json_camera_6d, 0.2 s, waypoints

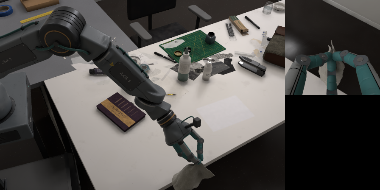R 174 204 887, 60 79 8, -76 60 -26, 1, tips 0 -8 144, 7 4 143, -8 2 143. Camera 1683, 0 -70 -71
{"arm": {"position": [0.174, 0.204, 0.887], "rotation": [0.256, -0.093, -0.962, -0.755, 0.602, -0.259], "gripper": 0.001, "thumb": [0.000, -0.008, 0.144], "index": [0.007, 0.004, 0.143], "middle": [-0.008, 0.002, 0.143]}}

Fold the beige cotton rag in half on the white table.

{"arm": {"position": [0.175, 0.245, 0.884], "rotation": [0.293, -0.131, -0.947, -0.751, 0.581, -0.313], "gripper": 0.000, "thumb": [0.000, -0.002, 0.140], "index": [-0.002, -0.002, 0.137], "middle": [0.004, -0.002, 0.136]}}
